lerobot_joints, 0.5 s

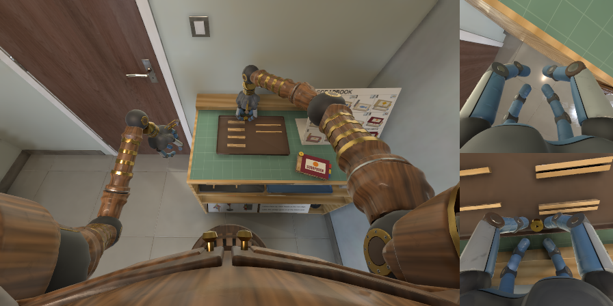R joints 16 68 -92 49 74 -74 -1, 838 -120 22, 0 0 -100, 80 60 0, 49, tips 0 -34 179, 34 0 179, 0 34 179, -34 0 178. L joints 74 25 -78 107 39 -99 90, 613 281 34, 14 -25 -96, -29 -94 20, 40, tips 0 30 179, 30 0 179, 0 -29 179, -30 0 179. Torso joints 442. Base. Camera 105 0 849, 49 -1 -87, -3 -100 0
{"right_j1.pos": 16.2, "right_j2.pos": 67.9, "right_j3.pos": -91.7, "right_j4.pos": 49.2, "right_j5.pos": 73.6, "right_j6.pos": -74.5, "right_j7.pos": -1.0, "right_grip.pos": 25, "right_thumb_x.pos": 0.0, "right_thumb_y.pos": -34.2, "right_thumb_z.pos": 178.6, "right_index_x.pos": 34.2, "right_index_y.pos": -0.2, "right_index_z.pos": 178.7, "right_middle_x.pos": 0.3, "right_middle_y.pos": 34.0, "right_middle_z.pos": 178.7, "right_ring_x.pos": -34.1, "right_ring_y.pos": 0.1, "right_ring_z.pos": 178.5, "left_j1.pos": 73.9, "left_j2.pos": 25.3, "left_j3.pos": -78.0, "left_j4.pos": 106.9, "left_j5.pos": 38.8, "left_j6.pos": -98.7, "left_j7.pos": 89.7, "left_grip.pos": 20, "left_thumb_x.pos": 0.0, "left_thumb_y.pos": 29.9, "left_thumb_z.pos": 179.0, "left_index_x.pos": 29.6, "left_index_y.pos": 0.0, "left_index_z.pos": 178.9, "left_middle_x.pos": 0.0, "left_middle_y.pos": -29.5, "left_middle_z.pos": 178.9, "left_ring_x.pos": -29.5, "left_ring_y.pos": 0.0, "left_ring_z.pos": 178.7, "t1.pos": 442.0, "forward.pos": 0.0, "left.pos": 0.0, "turn_left.pos": 0.0}

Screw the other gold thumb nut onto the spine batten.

{"right_j1.pos": 16.2, "right_j2.pos": 67.8, "right_j3.pos": -91.7, "right_j4.pos": 49.2, "right_j5.pos": 73.5, "right_j6.pos": -74.4, "right_j7.pos": -1.0, "right_grip.pos": 20, "right_thumb_x.pos": 0.0, "right_thumb_y.pos": -30.2, "right_thumb_z.pos": 178.6, "right_index_x.pos": 29.2, "right_index_y.pos": -0.2, "right_index_z.pos": 178.7, "right_middle_x.pos": 0.3, "right_middle_y.pos": 29.0, "right_middle_z.pos": 178.7, "right_ring_x.pos": -27.9, "right_ring_y.pos": 0.1, "right_ring_z.pos": 178.5, "left_j1.pos": 73.9, "left_j2.pos": 25.3, "left_j3.pos": -78.0, "left_j4.pos": 106.9, "left_j5.pos": 38.9, "left_j6.pos": -98.7, "left_j7.pos": 89.7, "left_grip.pos": 21, "left_thumb_x.pos": 0.0, "left_thumb_y.pos": 29.8, "left_thumb_z.pos": 179.0, "left_index_x.pos": 29.9, "left_index_y.pos": 0.0, "left_index_z.pos": 179.1, "left_middle_x.pos": 0.0, "left_middle_y.pos": -29.9, "left_middle_z.pos": 179.1, "left_ring_x.pos": -30.1, "left_ring_y.pos": 0.0, "left_ring_z.pos": 179.0, "t1.pos": 442.0, "forward.pos": 0.0, "left.pos": 0.0, "turn_left.pos": 0.0}
